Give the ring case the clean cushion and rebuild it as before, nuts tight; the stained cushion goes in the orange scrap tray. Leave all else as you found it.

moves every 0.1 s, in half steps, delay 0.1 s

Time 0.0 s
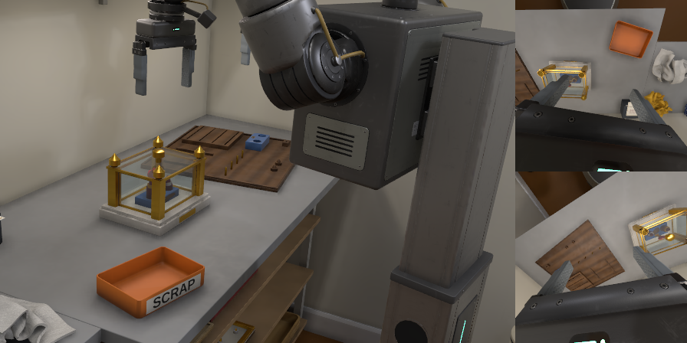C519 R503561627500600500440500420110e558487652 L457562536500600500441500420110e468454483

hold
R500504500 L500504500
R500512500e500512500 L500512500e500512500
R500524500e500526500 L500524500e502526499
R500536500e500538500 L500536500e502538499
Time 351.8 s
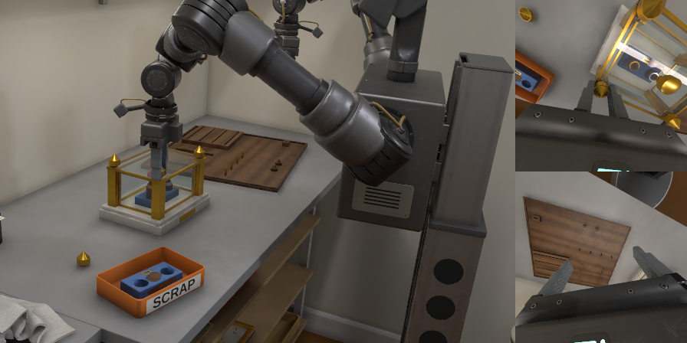C519 R519581664500600500523500403110e570508703 L452616560500600500539500592024e479523508

L500500500500610500500
L500500500500610500500e500502498
L500500500500610500500
L500500500500608500500e499502496
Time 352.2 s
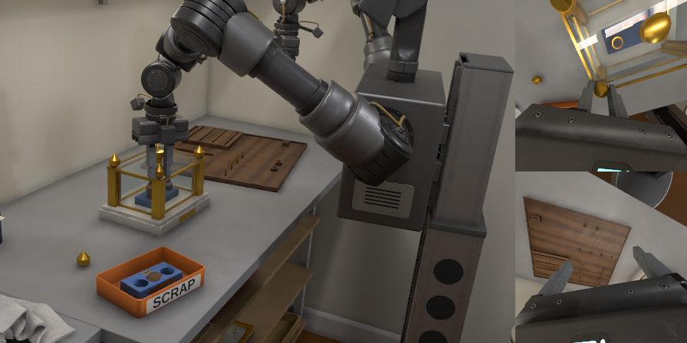C519 R519581664500600500523500403110e570509703 L452616560500600500590500543024e479523508

L500500500500608500500
L500500500500610500500
L500500500500610500500e495506495
L500500500500610500500
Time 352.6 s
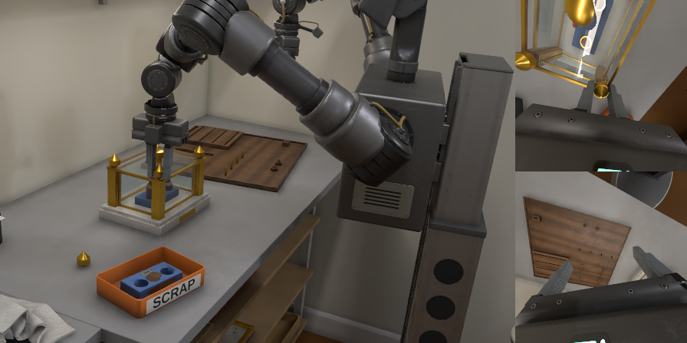C519 R519581664500600500523500403110e570508703 L452616560500600499589500454024e479523508

L500500500502608500500
L500500500500602500500
L500500500500564500500
L500500500500524500500
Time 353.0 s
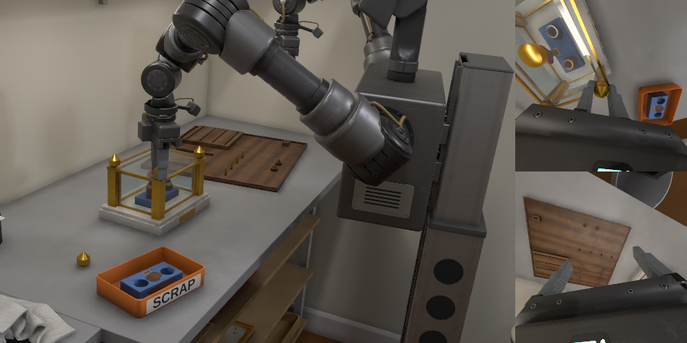C519 R519581664500600500523500403110e570508703 L452616560500600500543500410024e480522508

hold
hold
L500500500500492500510
L500500500500480500508
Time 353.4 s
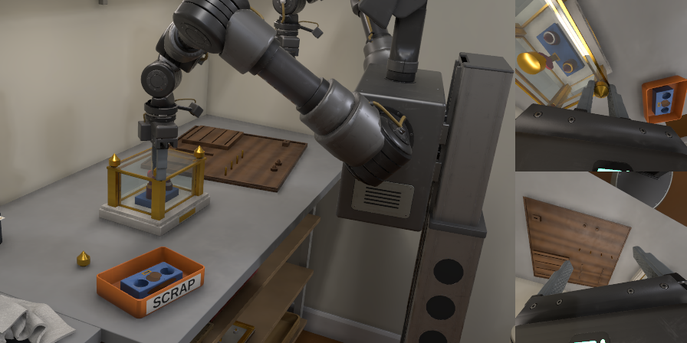C519 R519581664500600500523500403110e570508703 L452616560500600500540500408024e480521509

L500500500500446500500
L500500500500410500500
L500500500500392500500
L500500500500390500500e493514493
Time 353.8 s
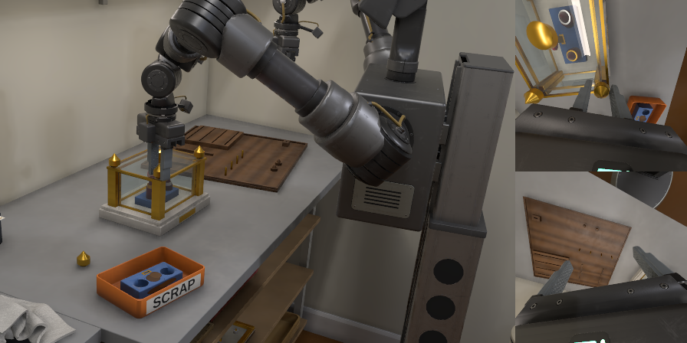C519 R519581664500600500523500403110e570508703 L452616560500600500578500438032e479523508

L500500500500392500500
L500498500500390500500
L500500500500388500500
L500500498500390500500
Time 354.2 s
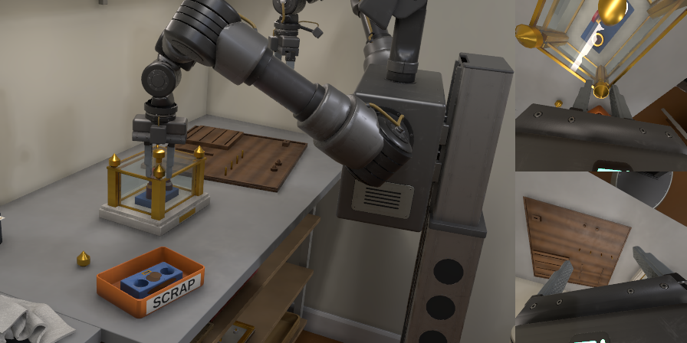C519 R519581664500600500523500403110e570509703 L452616561500600500599500514032e477527506

L500500498500390500500e493512495
L500500500500390500500
L502500502500390500500e498502500
L502500500500392500500e502494502
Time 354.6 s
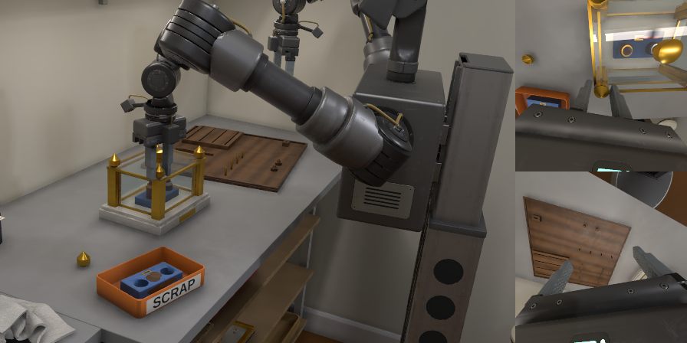C519 R519581664500600500523500403110e570509703 L452616560500600500548500588032e475530505

L500500500500390500500
L500500500500390500500e500500500
L500500500500390500500e502496502
L500498500500390500500
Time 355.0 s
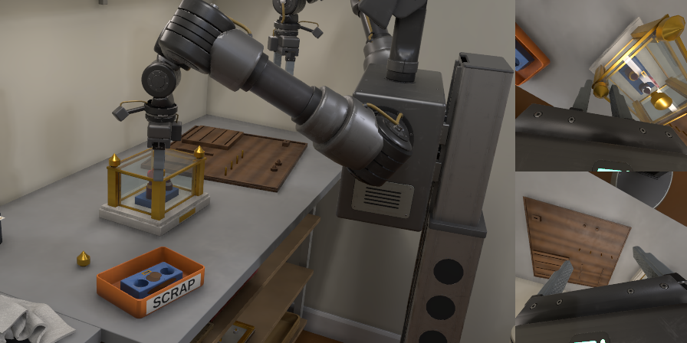C519 R519581664500600500523500403110e570509703 L452616560500600500479500598032e475530505

L500500500500390500500e500500500
L500500500500392500500e504492501
L502500500500392500500
L502500500500390500500e500500500
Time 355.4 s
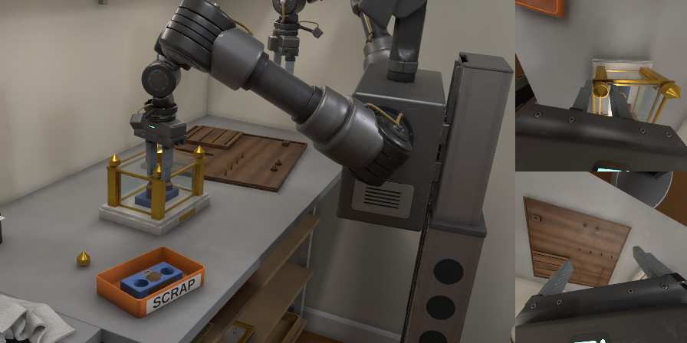C519 R519581664500600500523500403110e570508703 L452616561500600500409500542032e475530505

L500500500500390500500e504494501
L500500500500392500500
L500500500502390500500e500500498
L500500498502390500500e502494500
